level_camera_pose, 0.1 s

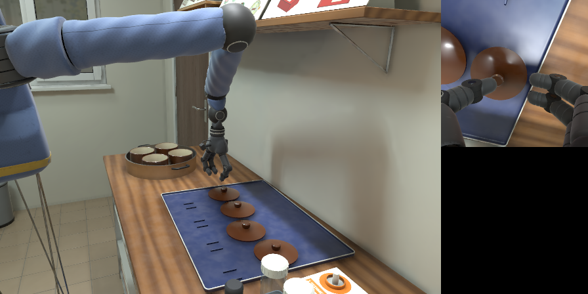R -8 516 1271, 0 100 -1, -58 0 82, 47, tips 0 -39 165, 15 31 160, -15 31 160. Base. Camera 599, 0 29 96, 100 -2 0
R498629568500600499442500582047t500500500i500500500m500500500 B500500500

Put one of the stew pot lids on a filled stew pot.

R505631563500600500439501579040t500505498i500499500m500499500
